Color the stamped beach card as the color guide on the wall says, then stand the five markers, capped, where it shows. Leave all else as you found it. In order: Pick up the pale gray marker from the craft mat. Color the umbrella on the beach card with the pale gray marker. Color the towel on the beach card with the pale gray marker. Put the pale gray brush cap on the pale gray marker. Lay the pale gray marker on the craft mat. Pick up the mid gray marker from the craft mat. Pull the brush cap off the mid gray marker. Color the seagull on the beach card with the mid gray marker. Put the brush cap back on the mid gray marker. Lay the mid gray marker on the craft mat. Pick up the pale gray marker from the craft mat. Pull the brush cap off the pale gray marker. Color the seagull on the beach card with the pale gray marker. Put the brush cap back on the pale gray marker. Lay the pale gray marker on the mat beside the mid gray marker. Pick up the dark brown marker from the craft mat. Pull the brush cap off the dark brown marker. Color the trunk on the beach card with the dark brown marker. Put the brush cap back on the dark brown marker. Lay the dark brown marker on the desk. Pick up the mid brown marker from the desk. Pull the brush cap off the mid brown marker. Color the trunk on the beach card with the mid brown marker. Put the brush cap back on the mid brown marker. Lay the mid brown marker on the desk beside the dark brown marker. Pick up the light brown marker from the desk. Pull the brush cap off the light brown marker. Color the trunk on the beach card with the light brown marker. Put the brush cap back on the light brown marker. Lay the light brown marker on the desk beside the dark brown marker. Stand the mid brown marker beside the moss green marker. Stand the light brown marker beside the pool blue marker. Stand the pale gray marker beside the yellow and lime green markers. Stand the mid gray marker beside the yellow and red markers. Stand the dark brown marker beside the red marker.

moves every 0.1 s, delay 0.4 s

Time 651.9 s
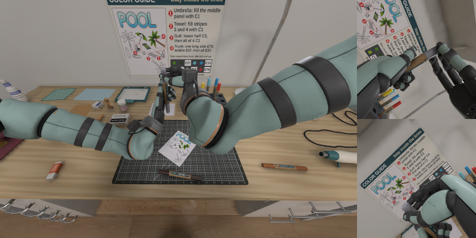C544 R492535328418500557557500582010t513526605i520548606m505549605e572496271 L502548328588455518525511404000t549417566i519459559m504458559e413532284 E500523

Li500500496m500499497
Lm500499497
Li500500495m500499495
Lm500499496
Li500499495m500499496
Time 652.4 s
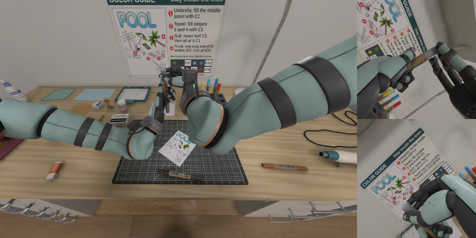C544 R492535328418500557557500582010t513526605i520548606m505548605e572496271 L502548328588455518525511404000t547416566i519459557m504458555e413532284 E500523

Lt502500500m500498496
Lt504501501i501499494m500498494
Lt506502501
Lt506503501m500498494
Li500498495m500497494
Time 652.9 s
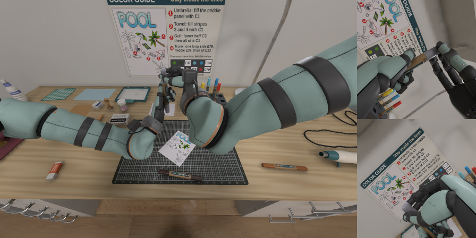C544 R492535328418500557557500582010t512525605i520547605m505548605e572496271 L502548328588455518525511404000t546416566i519460554m504460552e413532284 E500523

Li500498495m500497495
Rm500495498 Li500498495
hold
hold
Rt501510497i499497499m500498499
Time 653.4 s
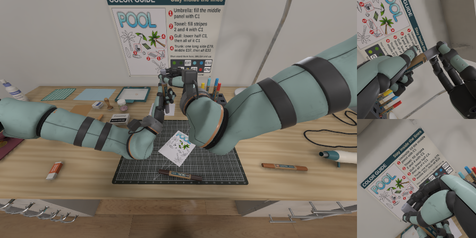C544 R492535328418500557557500582009t512524605i520546605m505546604e572496271 L502548328588455518525511404000t552418566i520461551m504462546e413532284 E500523

Rt500501500i500501500m499500500
Rt500499500m500501500
Ri500502500m500503500
Rt501500499i500503500m500503500
Rt501500499i500504500m500504500
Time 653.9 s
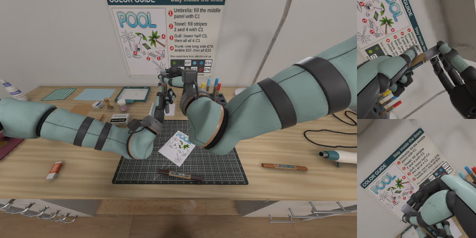C544 R492535328418500557557500582010t512522606i519545605m505546604e572496271 L502548328588456518525511404000t553419566i520461550m505462545e413532284 E500523

Rt502497499i500511501m500509501
Rt502496499i500513501m500512502
Rm500510501
Rt502499499
Rt501501499m500502500
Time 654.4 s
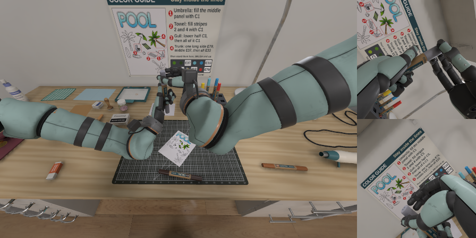C544 R492535328417500557557500583018t511518605i519548605m505549604e572496271 L502548328588455517525511404000t553419566i520461549m505462545e413532284 E500523

Rt500502500
R500499499500499500500
R500499499500497500500t499503500 L500498499500501500500
R501498500500493500500 L500498498500503500500
R502498501500488501500 L500497498500504500500
R502498501500483501500t500502500 L501497498500506500500
